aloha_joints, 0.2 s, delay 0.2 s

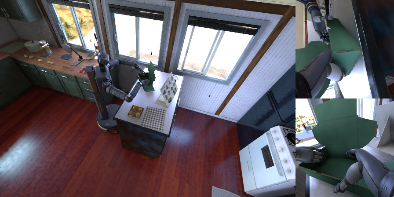R joints 87 49 -95 108 47 -23 96, 589 -44 70, 10 75 -65, 98 5 20, 96, tips 15 -19 120, 21 112 121, 4 113 122, -13 113 118, -30 115 94. L joints 68 48 -66 100 72 -44 -53, 633 147 29, 70 4 -71, -5 100 1, 5, tips 4 -36 123, 20 -55 123, 4 -56 123, -12 -57 121, -27 -58 109. Torso joints 615. Base. Camera 194 -1512 1327, 20 65 -73, 97 -25 4
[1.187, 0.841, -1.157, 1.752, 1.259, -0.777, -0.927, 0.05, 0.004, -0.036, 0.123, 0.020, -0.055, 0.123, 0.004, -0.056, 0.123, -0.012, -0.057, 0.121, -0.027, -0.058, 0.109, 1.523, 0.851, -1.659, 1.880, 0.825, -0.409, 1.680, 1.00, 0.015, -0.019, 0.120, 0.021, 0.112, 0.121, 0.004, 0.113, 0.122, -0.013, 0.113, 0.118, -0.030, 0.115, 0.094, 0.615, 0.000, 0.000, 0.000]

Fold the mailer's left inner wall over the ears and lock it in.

[1.150, 0.827, -1.177, 1.724, 1.247, -0.730, -0.971, 0.00, 0.017, -0.061, 0.114, 0.020, -0.051, 0.121, 0.004, -0.055, 0.123, -0.012, -0.056, 0.121, -0.027, -0.058, 0.109, 1.518, 0.852, -1.664, 1.878, 0.825, -0.415, 1.683, 1.00, 0.015, -0.019, 0.119, 0.021, 0.112, 0.121, 0.004, 0.113, 0.122, -0.023, 0.111, 0.119, -0.028, 0.117, 0.091, 0.614, 0.000, 0.000, 0.000]
